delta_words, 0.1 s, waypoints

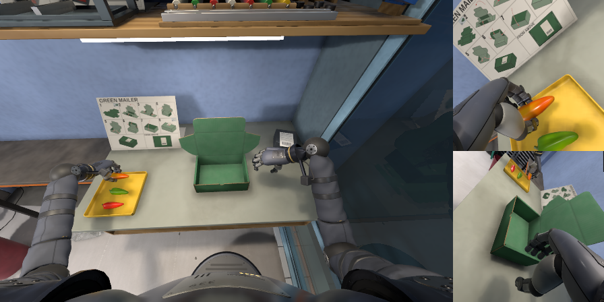R 162 539 351, -5 98 19, -97 -9 21, 50, tips 15 14 124, 21 79 125, 4 80 125, -13 80 122, -27 82 109. L -527 633 370, 0 100 0, 4 0 -100, 20, tips 15 -29 124, 21 -65 125, 4 -64 125, -13 -59 121, -27 -61 109. Base. Head 0 50. Camera 704, 0 77 64, 100 0 0

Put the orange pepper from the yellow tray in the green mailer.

R right 1 close 1t500500500i500500500m500500500r500500500l500499500 L right 30 up 10 cw 5 close 14t500491498i500503499m500505498r500500500l500500500 B501500500 E501499
